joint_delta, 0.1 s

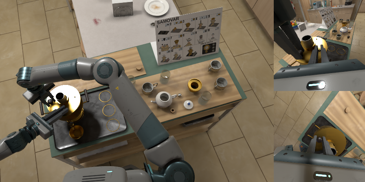R joints 103 -12 -107 68 -70 77 45, 586 199 231, 0 0 -100, 52 -86 0, 24. L joints 73 69 -96 137 -151 21 -135, 526 139 228, 52 -74 -43, -82 -57 0, 11. Torso joints 753. Base. Camera 52 -95 1294, 40 -12 -91, -29 -96 0

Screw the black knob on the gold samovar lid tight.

R522494467504536474853494 L503499497499504503499489 B500500500
